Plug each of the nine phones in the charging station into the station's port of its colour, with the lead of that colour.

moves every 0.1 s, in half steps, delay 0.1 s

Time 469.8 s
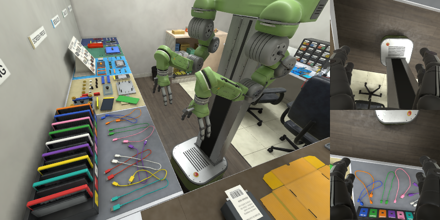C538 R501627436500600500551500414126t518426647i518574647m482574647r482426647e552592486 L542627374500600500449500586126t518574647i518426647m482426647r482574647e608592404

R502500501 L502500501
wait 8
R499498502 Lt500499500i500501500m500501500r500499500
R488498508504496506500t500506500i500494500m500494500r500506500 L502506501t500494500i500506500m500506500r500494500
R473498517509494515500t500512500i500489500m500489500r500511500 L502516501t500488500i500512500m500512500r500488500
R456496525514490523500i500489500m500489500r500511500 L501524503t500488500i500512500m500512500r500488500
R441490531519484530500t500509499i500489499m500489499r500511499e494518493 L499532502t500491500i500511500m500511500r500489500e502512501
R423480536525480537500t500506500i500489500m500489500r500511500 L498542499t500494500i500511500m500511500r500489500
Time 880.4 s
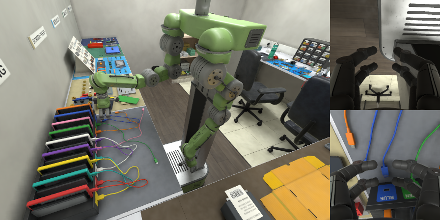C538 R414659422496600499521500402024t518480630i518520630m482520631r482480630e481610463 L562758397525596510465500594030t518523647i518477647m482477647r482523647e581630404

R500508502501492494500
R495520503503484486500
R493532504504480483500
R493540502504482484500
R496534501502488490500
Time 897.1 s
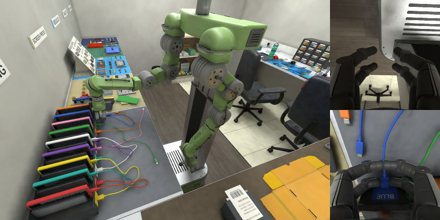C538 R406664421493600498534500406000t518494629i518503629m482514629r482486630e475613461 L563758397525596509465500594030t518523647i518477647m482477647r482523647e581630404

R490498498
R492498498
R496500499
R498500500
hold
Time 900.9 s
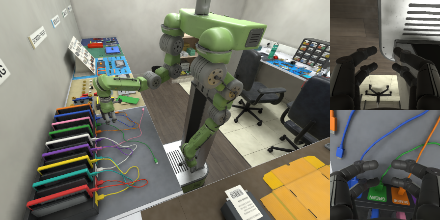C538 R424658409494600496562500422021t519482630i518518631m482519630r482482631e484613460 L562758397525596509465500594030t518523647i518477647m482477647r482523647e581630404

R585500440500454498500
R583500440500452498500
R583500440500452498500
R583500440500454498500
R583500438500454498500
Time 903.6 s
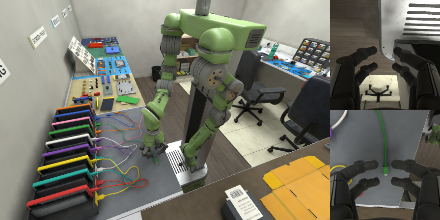C538 R493659356502600496590501544021t519482630i518518631m482519630r482482631e504611433 L562758397525596510465500594030t518523647i518477647m482477647r482523647e581630404

R501540502
R501542502
R501534502
R501520502500500500500
hold
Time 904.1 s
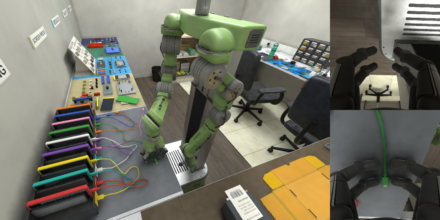C538 R493668356502600496589500545021t519482630i518518631m482519630r482482631e505615434 L562758397525596510465500594030t518523647i518477647m482477647r482523647e581630404

R500502502
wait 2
Rt500504500i500495500m500495500r500505500
hold
Rt500504500m500495500r500505500
Rt500503500i500495500m500495500r500505500
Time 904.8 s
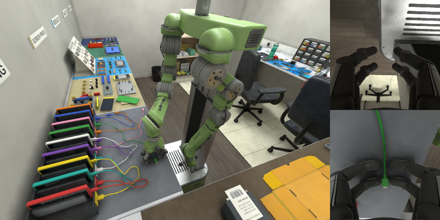C538 R493669356502600496589500545015t519485630i518516630m482516630r482484631e505615434 L562758397525596510465500594030t518523647i518477647m482477647r482523647e581630404

Rt500503500i500496500m500495500r500505500
Ri500495500m500501500r500500499
Rt500503500i500495500m500501499r500499499
Rt500504500m500501499
Ri500496501
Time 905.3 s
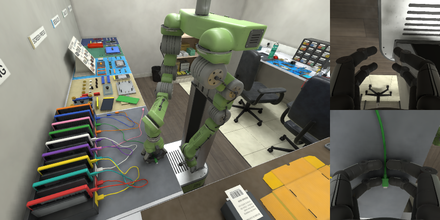C538 R493669356502600496589500545005t519488630i518510630m482514631r482486631e505615434 L562758397525596510465500594030t518523647i518477647m482477647r482523647e581630404

Rt500504500i500496500
Rt500503500i500495500
Rt500504500i500495500
Rt500504500i500495500
Rt500500499i500498499
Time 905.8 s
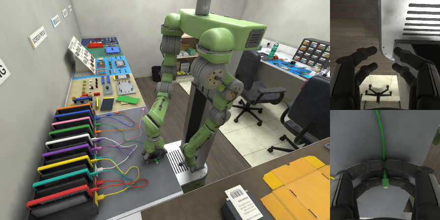C538 R494669356502600496589500545000t519492631i518507631m482514630r482486630e505615434 L562758397525596510465500594030t518523647i518477647m482477647r482523647e580630403

Rt500507495i500488492m500489495r500511495
Rt500514489i500478483m500479487r500521487
Rt500518485i500473477m500474481r500526481
hold
hold
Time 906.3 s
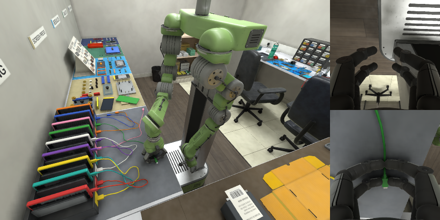C538 R493669356502600496589500545000t519493631i518506631m482512629r482487630e505615434 L562758397525596510465500594030t518523647i518477647m482477647r482523647e580630403

Rt500517486
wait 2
R500488502
R499474504500500498500
R494456509501506496500
R487446521504516491500
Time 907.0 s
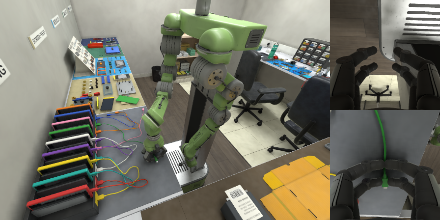C538 R493665356502600497590499544000t519493630i518506631m482512629r482487630e504614434 L562758397525596510465500594030t518523647i518477647m482477647r482523647e581630404

R476454548509534480500
R464468572512550468500
R454476586512562460500
R450480589509566455500
R448482586503568453500
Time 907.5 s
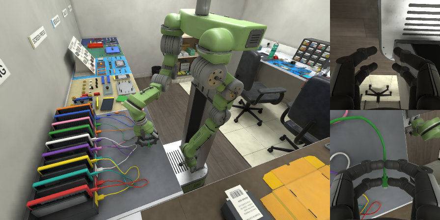C538 R485655372527596498596473504000t519493630i518506631m482512629r482487630e498607442 L562758397525596510465500594030t518523647i518477647m482477647r482523647e581630403

R448482578497566454500
R442478560490562454500
R435476540484560457500
R430476524479558460500
R430476518474556463500
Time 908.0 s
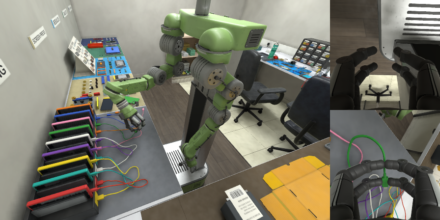C538 R470649387554576464564435459000t519493630i518506631m482512629r482487630e492606461 L562758397525596510465500594030t518523647i518477647m482477647r482523647e581630404

R428478515471552466500
R429480512468550470500
R435486498465542473500m500476482
R437494489463534476500
R435498480460530478500
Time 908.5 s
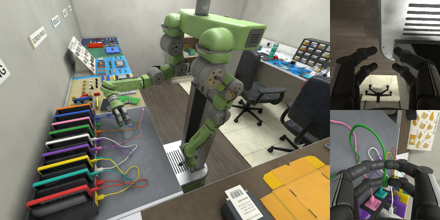C538 R451643388547543423522410463000t519493630i518506631m482512629r482487630e490611471 L562758397525596509465500594030t518523647i518477647m482477647r482523647e581630404

R436502474460526480500
R437502472461524482500
R439502473463522485500
R445502474469518490500
R450502478479514495500
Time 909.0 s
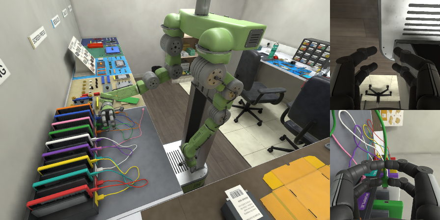C538 R433642381533505406500400495000t519493630i518506631m482512629r482487630e482618470 L562758397525596509465500594030t518523647i518477647m482477647r482523647e581630404

R467500484488508497500
R484500490
R495498495
hold
hold
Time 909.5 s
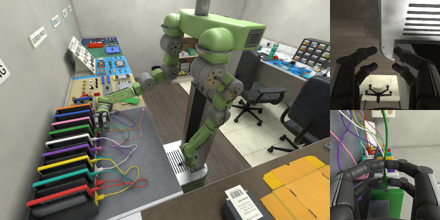C538 R426642377528497404498400502000t519493630i518506631m482512629r482487630e475619467 L562758397525596509465500594030t518523647i518477647m482477647r482523647e581630404

hold
R502500500
R504502501
hold
hold
hold
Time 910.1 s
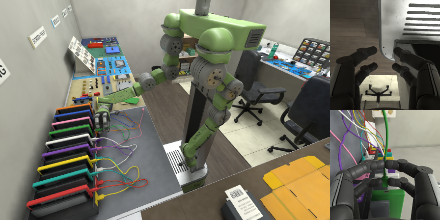C538 R426642377528498404498400502000t519493630i518506631m482512629r482487630e476620467 L562758397525596509465500594030t518523647i518477647m482477647r482523647e581630404

R498498500
R496498499
R494496499
R495496497
hold
hold
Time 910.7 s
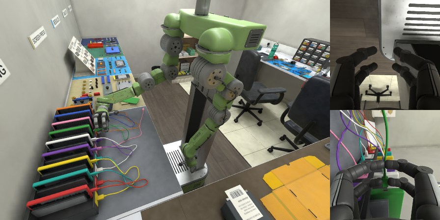C538 R425642377528498404498400502000t519493630i518506631m482512629r482487630e474619467 L562758397525596509465500594030t518523647i518477647m482477647r482523647e581630404

hold
hold
R501498502
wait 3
R500498500
hold
R498498500
R494498499
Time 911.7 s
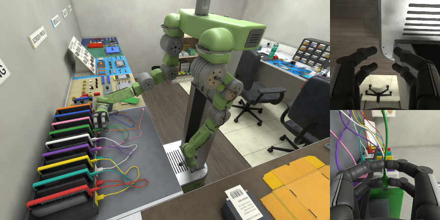C538 R425642377528498404498400502000t519493630i518506631m482512629r482487630e474619467 L562758397525596509465500594030t518523647i518477647m482477647r482523647e581630404

R492498498
R492498498
R492498498
R490498498
R488498497
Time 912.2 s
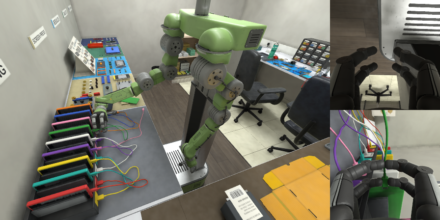C538 R423642376528498404498400502000t519493630i518506631m482512629r482487630e472618466 L562758397525596509465500594030t518523647i518477647m482477647r482523647e581630403

R486498497
R485498494
R485498494
hold
R486498497
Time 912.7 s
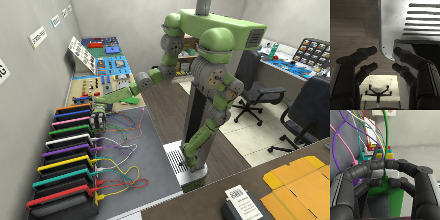C538 R421642376528498404499400502000t519493630i518506631m482512629r482487630e470618465 L563758397525596509465500594030t518523647i518477647m482477647r482523647e581630404

R488498497
R492498498
R496498499
R500498502
R501498502
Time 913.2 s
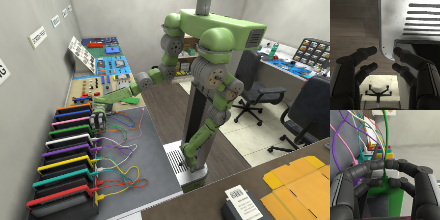C538 R421642376528498404499400502000t519493630i518506631m482512629r482487630e470618465 L562758397525596509465500594030t518523647i518477647m482477647r482523647e581630403

hold
hold
Rt500517487i500474479m500476483r500525482
R502498500t500511491i500481486m500482489r500519488
Rt500499497i500498495m500495497r500506496
Rt500490500i500510500m500505501r500496501
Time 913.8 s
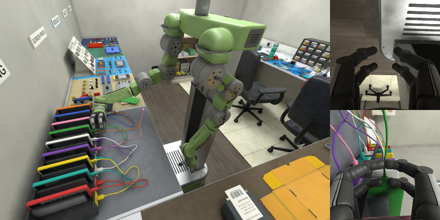C538 R421642376528498404498400502000t519493630i518506631m482512629r482487630e471618465 L562758397525596509465500594030t518523647i518477647m482477647r482523647e580630403

Rt500489500i500513500m500507501r500494501
Rt500489502i500514502m500508502r500494501
Rt500496501i500507501m500505501
Ri500502500m500501500r500499500
Rt500501500i500499500
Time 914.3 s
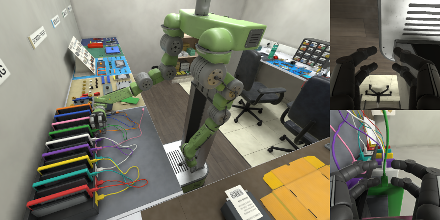C538 R421642376528498404498400502022t519481631i518519631m482519631r482482631e471618465 L562758397525596509465500594030t518523647i518477647m482477647r482523647e581630403

hold
R504498501
hold
R503498503
R500498508
R498498516
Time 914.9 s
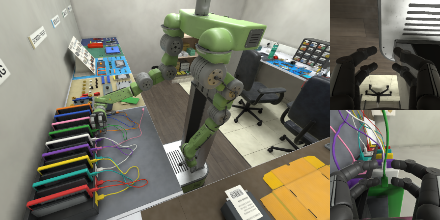C538 R422641376528498404498400502021t519481631i518518631m482518630r482482631e471618465 L562758397525596509465500594030t518523647i518477647m482477647r482523647e581630403

R496496526503500503500
R495492530509500504500
R496482526519500507500
R497472520529500509500
R497466512535500510500
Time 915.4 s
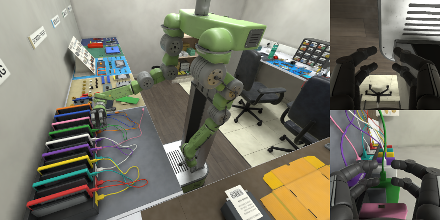C538 R420640382528506404501400494021t519481631i518518631m482518630r482482631e473617468 L562758397525596509465500594030t518523647i518477647m482477647r482523647e581630403

R498464508538500511500
R501466506539498509500e503458495
R501470504535498509500e500460492 Le501502506
R499476504525500508500e499472494
R501484504515500506500e501486496
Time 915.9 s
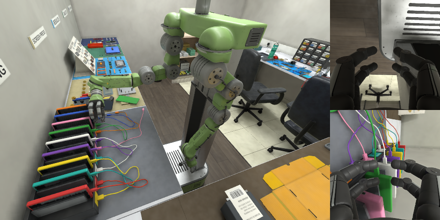C538 R420632384526540412510408462020t519481631i518518631m482518630r482482631e475608468 L562758397525596510465500594030t518523647i518477647m482477647r482523647e580630404

R501490502507500504500e499488498 Le502498500
Re499496498
hold
R500498500500500500500
R501498502
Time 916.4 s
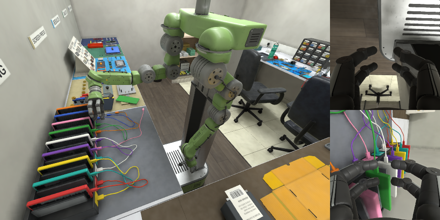C538 R420631385524547415513412455020t519481631i518518631m482518630r482482631e475606468 L562758397525596510465500594030t518523647i518477647m482477647r482523647e581631404

R512502511504504501500
R523506522508512502500e543520519
R541512541516524504500e577540531 Le496498499
R556518559521532505500
R565518569524538504500
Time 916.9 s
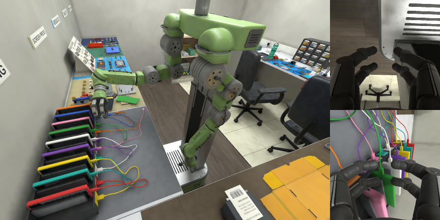C538 R424633390516553416509415448020t519481631i518518631m482518630r482482631e484610472 L562758397525596510465500594030t518523647i518477647m482477647r482523647e581631404

R569522572527542500500
R569522572529544499500
R567526572530544497500
R565526571531546493500
R565528571531548489500
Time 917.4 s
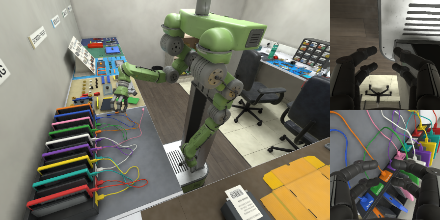C538 R441639410484572432485431430020t519481631i518518631m482518630r482482631e517613486 L562758397525596509465500594030t518523647i518477647m482477647r482523647e580630404

R563528573532548487500
R563530573530550485500
R561534572532556479500
R557536570531560475500
R550536566530564470500
